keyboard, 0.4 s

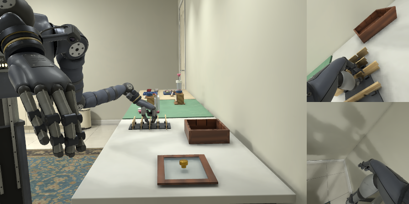R -152 111 389, 0 100 0, 71 0 -70, 96, tips 15 -12 123, 21 106 124, 4 106 125, -13 107 122, -28 104 102. L -29 324 1384, 7 100 0, -100 7 1, 0, tips 15 -41 123, 24 -55 125, 6 -55 125, -10 -40 63, -21 -39 57. Base. Camera 354, 0 15 99, 100 3 0

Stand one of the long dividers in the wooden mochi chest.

L> d1 r31 thumb -1 3 2 index 0 -1 0 middle 1 -2 1 ring 0 0 -4 little 0 -1 -3
